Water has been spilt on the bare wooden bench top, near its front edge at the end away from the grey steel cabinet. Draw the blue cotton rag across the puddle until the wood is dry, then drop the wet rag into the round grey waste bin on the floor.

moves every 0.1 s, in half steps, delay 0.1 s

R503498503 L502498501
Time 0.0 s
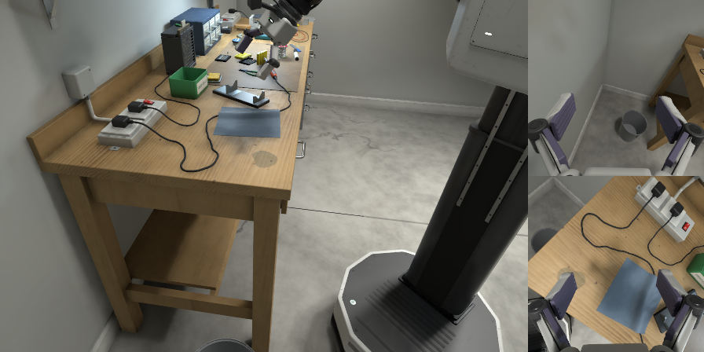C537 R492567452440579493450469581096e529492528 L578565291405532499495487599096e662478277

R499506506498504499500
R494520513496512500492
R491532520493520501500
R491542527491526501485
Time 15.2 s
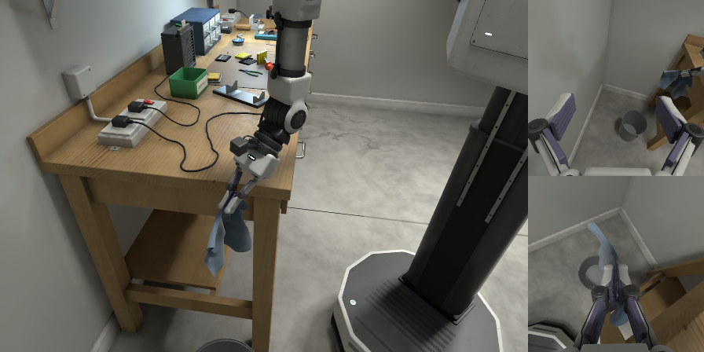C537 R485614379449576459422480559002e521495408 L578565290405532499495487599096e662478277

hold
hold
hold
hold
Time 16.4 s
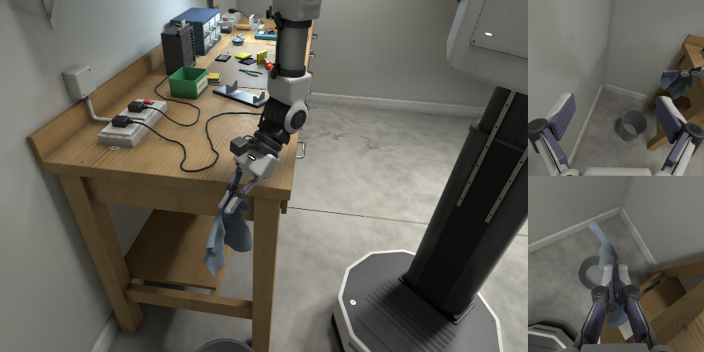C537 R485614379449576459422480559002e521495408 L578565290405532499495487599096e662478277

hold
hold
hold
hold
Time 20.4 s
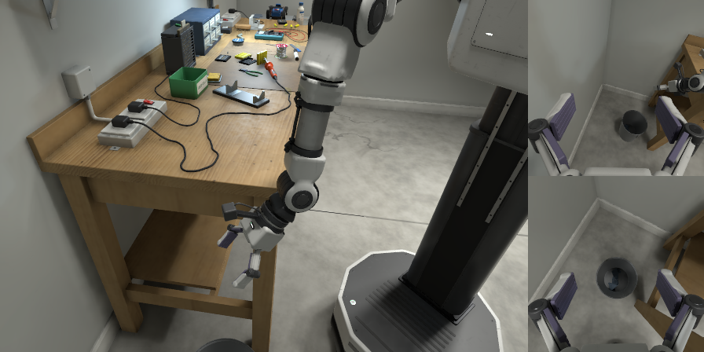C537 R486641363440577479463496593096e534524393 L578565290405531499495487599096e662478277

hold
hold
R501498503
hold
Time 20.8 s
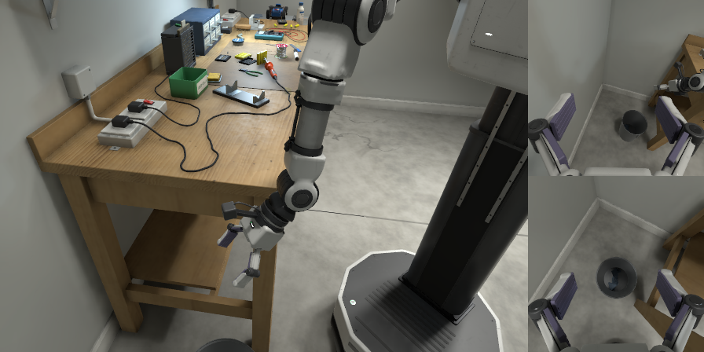C537 R486641363440577480463496593096e534524393 L578565290405532499495487599096e662478277

hold
R502498501
hold
hold
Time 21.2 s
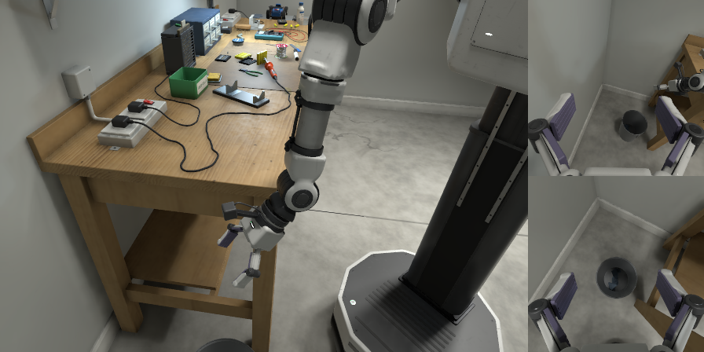C537 R486641362440577480463496593096e534524393 L578565290405532499495487599096e662478277

hold
hold
hold
hold
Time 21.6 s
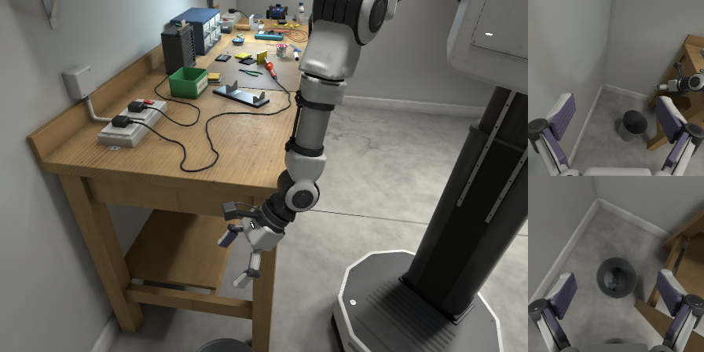C537 R486641362440577480463496593096e534524393 L578565290405532499495487599096e662478277

hold
hold
hold
hold
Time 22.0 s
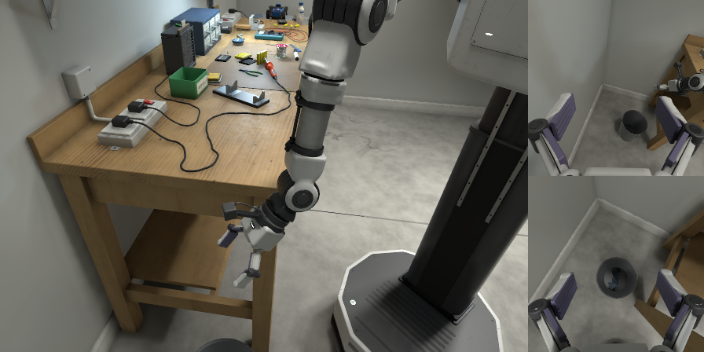C537 R486641362440577480463496593096e534524393 L578565290405532499495487599096e662478277

hold
hold
hold
hold
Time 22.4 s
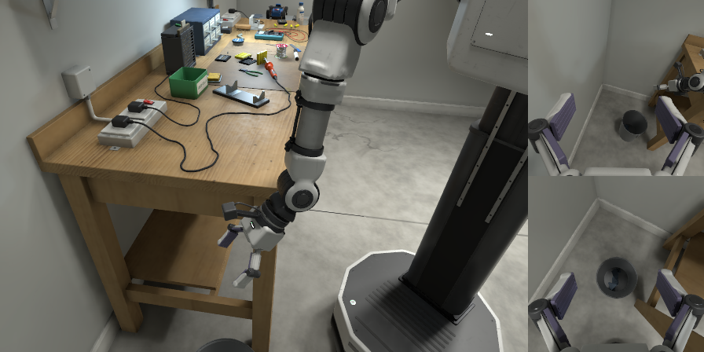C537 R486641362440577480463496593096e534524393 L578565290405532499495487599096e662478277

hold
hold
hold
hold
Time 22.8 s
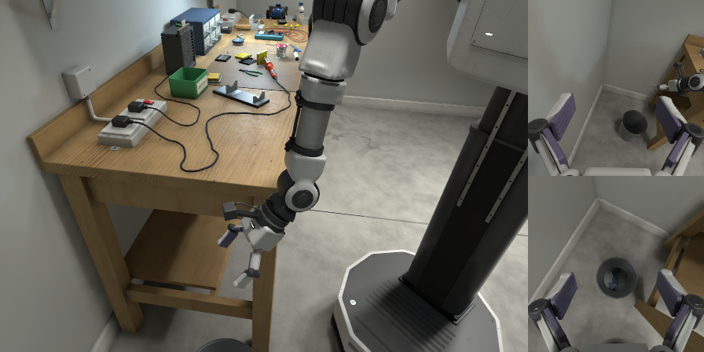C537 R486641362440577480463496593096e534524393 L578565290405532499495487599096e662478277

done
